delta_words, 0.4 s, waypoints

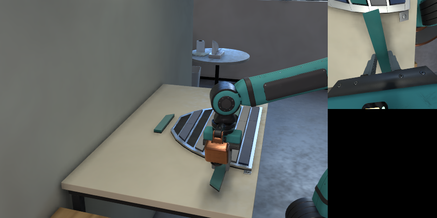R 176 590 996, 0 100 -1, 95 0 -31, 32. Camera 1449, 0 37 93, 100 1 0

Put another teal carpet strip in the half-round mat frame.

R left 27 up 8 away 166 tipaway 1 close 10
